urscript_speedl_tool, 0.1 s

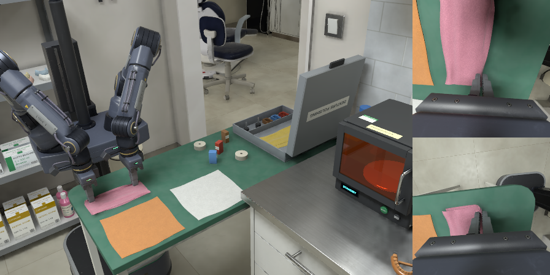R -451 790 1052, 0 100 0, -54 0 84, 5. L -312 790 1136, -1 100 -1, -54 0 84, 5. Base. Camera 804, -3 48 88, 100 6 0

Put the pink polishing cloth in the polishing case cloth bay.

speedl(in_tool([-0.006, -0.016, -0.011, 0.00, 0.00, 0.00]), a=5) # right
rq_move(241) # right
speedl(in_tool([-0.005, -0.009, -0.009, 0.02, -0.02, 0.04]), a=5) # left
rq_move(241) # left
set_base([0.000, 0.000, 0.00])
